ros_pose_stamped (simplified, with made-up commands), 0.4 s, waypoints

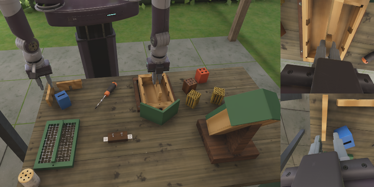R 277 -287 112, 0 0 -100, -13 99 0, 30. L 400 213 119, 0 0 -100, -16 -99 0, 12. Base. Camera 1063 -70 763, -67 20 -71, 29 96 0
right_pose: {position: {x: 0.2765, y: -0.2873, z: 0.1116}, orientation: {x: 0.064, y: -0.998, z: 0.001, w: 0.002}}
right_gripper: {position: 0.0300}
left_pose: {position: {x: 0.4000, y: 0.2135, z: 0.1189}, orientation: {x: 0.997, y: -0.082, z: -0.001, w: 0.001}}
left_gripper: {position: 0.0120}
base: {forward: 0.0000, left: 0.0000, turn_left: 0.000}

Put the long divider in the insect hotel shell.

right_pose: {position: {x: 0.2724, y: -0.2981, z: 0.0931}, orientation: {x: -0.058, y: -0.998, z: 0.001, w: 0.002}}
left_pose: {position: {x: 0.3999, y: 0.2135, z: 0.1191}, orientation: {x: 0.997, y: -0.082, z: -0.001, w: 0.001}}
left_gripper: {position: 0.0070}
